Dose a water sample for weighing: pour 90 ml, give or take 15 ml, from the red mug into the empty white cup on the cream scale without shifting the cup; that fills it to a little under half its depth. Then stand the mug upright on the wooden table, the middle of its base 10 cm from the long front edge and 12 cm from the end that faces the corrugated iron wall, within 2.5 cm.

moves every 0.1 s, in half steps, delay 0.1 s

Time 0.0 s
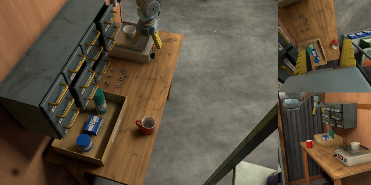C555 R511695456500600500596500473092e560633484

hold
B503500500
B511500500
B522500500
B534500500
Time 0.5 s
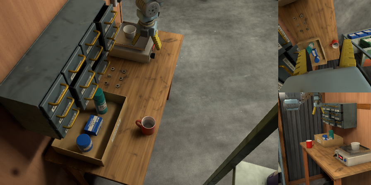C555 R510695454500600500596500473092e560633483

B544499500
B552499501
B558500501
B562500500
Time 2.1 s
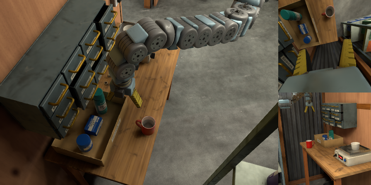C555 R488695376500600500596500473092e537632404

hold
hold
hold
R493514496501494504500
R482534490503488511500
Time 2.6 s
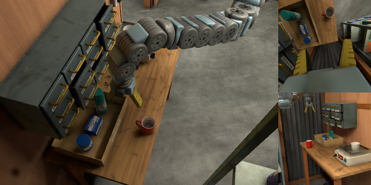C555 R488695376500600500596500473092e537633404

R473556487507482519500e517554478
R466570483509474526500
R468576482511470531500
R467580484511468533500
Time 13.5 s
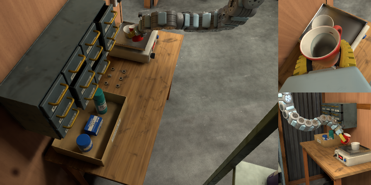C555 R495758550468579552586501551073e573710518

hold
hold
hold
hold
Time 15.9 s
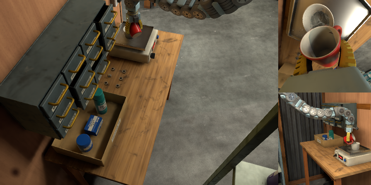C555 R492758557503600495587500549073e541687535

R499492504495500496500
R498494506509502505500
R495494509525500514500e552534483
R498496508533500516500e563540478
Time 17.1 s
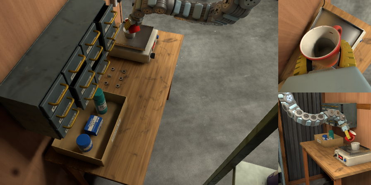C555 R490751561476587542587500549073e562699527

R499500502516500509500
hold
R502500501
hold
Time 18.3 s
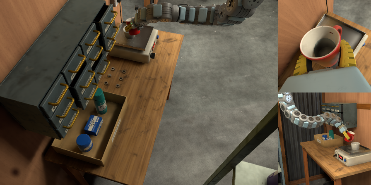C555 R490752557467578553586501551073e569704524

R519516405511482512500
R518516397510480514500
R519518393510478514500
R515514392510478514500
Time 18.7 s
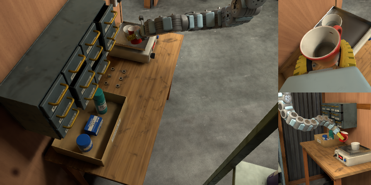C555 R494755538453570554578505562073e580711516

R513512393513478512500e533530456
R505506390513478511500e525528453
R502502387512478510500
R497496388512478510500
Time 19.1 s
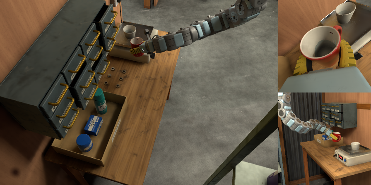C555 R497758514438560551566505575073e588717507

R495494389513476511500
R493494389512476508500e498514451
R492490391509478505500
R490488390507480504500
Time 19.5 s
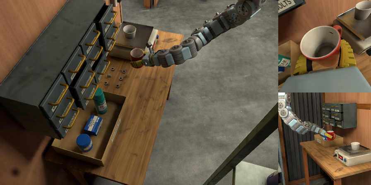C555 R496757489426550544552502585073e588721497

R490488392503480503500
R489486388500480500500
R489482388500482500500e486500439
R487482387500482500500e487500435
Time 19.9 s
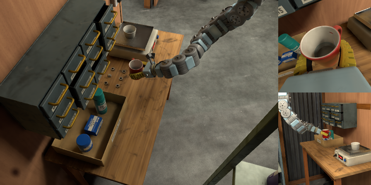C555 R494755465419547534538500592073e585721486

R490484390500480500500
R488480391500480500500
R489480390498482499500
R491480388498482499500
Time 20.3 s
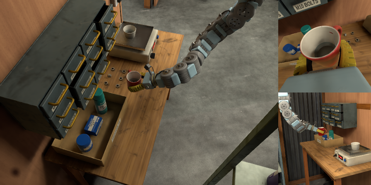C555 R491752440415547523525500597073e581720472

R492480391500480500500
R491476388500480500500e492488432
R492476391500480500500e494488431
R494476391498480499500
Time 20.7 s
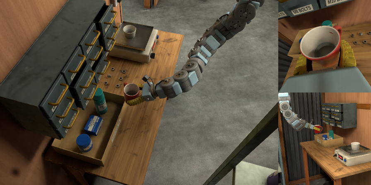C555 R489747416412547510512500599073e578718457

R493474389498480499500
R494476391500480500500
R494474391500480500500
R496474392500480500500
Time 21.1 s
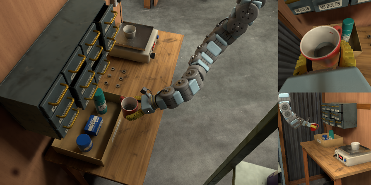C555 R488743392412547498497500600073e576713441

R496472392498480499500
R498472392498480499500
R497474403500482500500
R499476418500484500500
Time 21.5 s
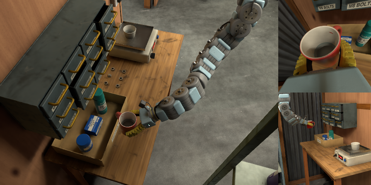C555 R487737368413547485483500599073e575707425

R500482441500488500500
R499488462500490500500
R500494481
hold
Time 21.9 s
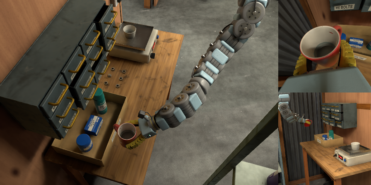C555 R487734354415547477473499596073e575701416

hold
hold
hold
hold
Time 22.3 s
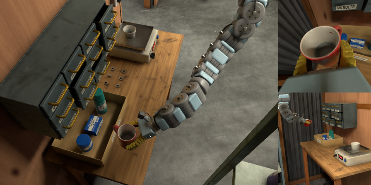C555 R487733353415547476473500596073e575701416

R500500500
R500506500e500514500
R500518500
R500528500e501534498
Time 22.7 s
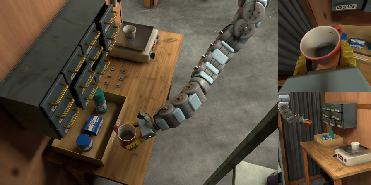C555 R487734353415547476473500596073e575702416

R499534497e501544498
R500546500e500550500
R500552500500500500500e500548500
R497550501e500548500
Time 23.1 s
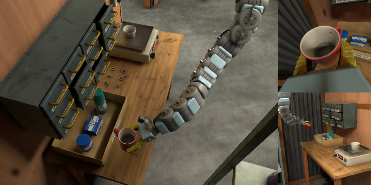C555 R487743353415547476473500596073e575711415

R500546500e500546500
R501542498e500544500
R501540498e502542501
R500540500e499544502
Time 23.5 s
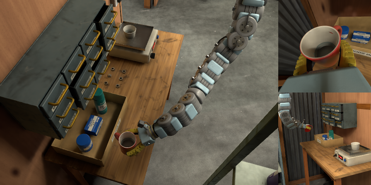C555 R486754353415547476473500596073e575721415

R500544500e502546501
R500544500e500546500
R501542498e500546500
R500540500e500544500
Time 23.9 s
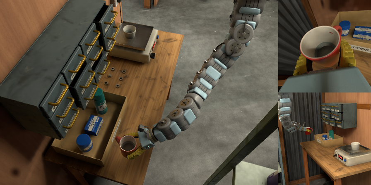C555 R487764353415547476473500596073e575731415

R500538500e502540501
R500540500e499542502
R498540499e500546500
R498540499e500546500
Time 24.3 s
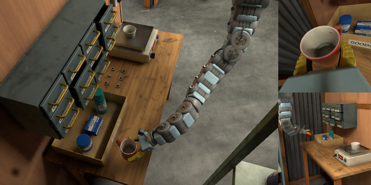C555 R487774353415547476473500596073e575740415

R501544498e503544499
R500540500e500544500
R500532500e499544502
R498520499
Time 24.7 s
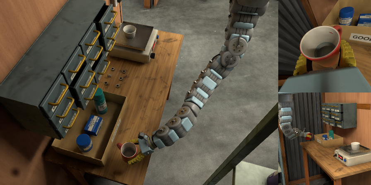C555 R487783353415547476473500596073e575750415

R501512498e501516503
Re500510500
hold
R498498499
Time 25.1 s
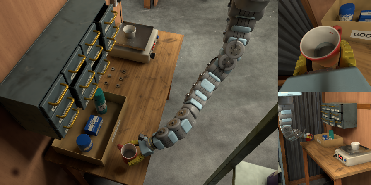C555 R487786353415547476473500596073e575755415

hold
hold
R500516500
R500534500
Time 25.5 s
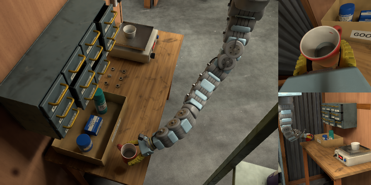C555 R486786353415547476473500596073e575755415

R501544503
R500542500
R500534500
R502522501
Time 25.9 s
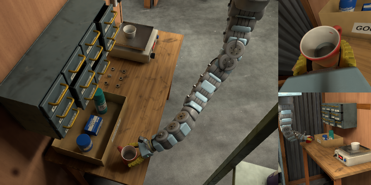C555 R486795354415547476473500596073e576757414

R500510500
hold
hold
R500504500501500498512
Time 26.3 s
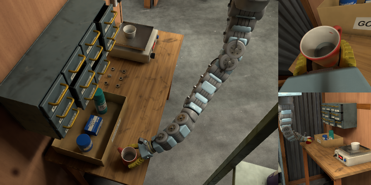C555 R486798353415547476473500596073e576757413

hold
R500502500500500500500
hold
R502500501
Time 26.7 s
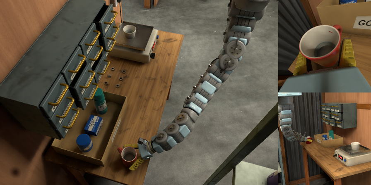C555 R486798353415547476473500596092e576757413

R508494502
R517488505
R532480510
R544472514
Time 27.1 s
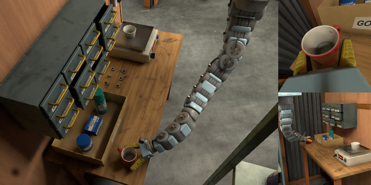C555 R488797354415547476473500596092e577758415

R552466514
R556464515
R555464513
R549468511
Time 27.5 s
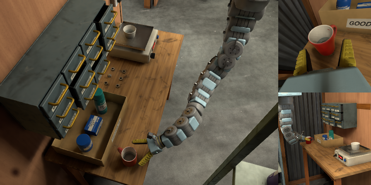C555 R499789357415547476473500596092e582762423

R539472508
R527480506
R514490502
hold
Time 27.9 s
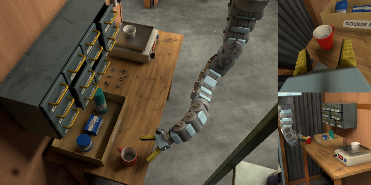C555 R508784360415547476473500596092e586763427

hold
hold
hold
hold
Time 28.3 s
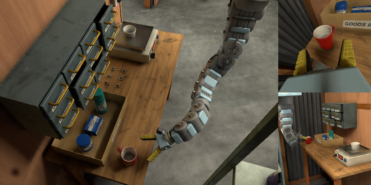C555 R508783360415547476473500596092e586763427

hold
hold
hold
hold
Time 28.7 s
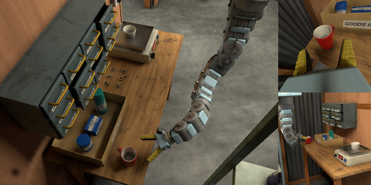C555 R509783360415547476473500596092e586763427

hold
hold
hold
hold
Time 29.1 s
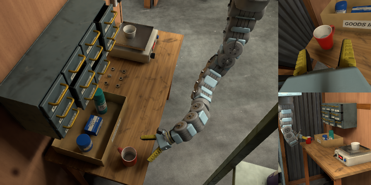C555 R509783360415547476473500596092e586763427

hold
hold
hold
hold
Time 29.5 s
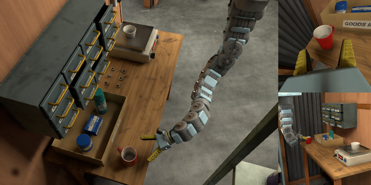C555 R509783360415547476473500596092e586763427

done
